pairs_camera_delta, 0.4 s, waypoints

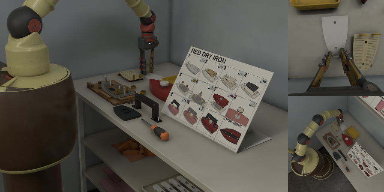R 17 -139 2181, 0 93 37, -84 20 -51, 34. Base. Camera 701, 1 -93 -37

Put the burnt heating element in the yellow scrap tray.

position x=-5 y=-25 z=-27 grip=+32 | base forward=+0 left=+0 turn_left=+0.0
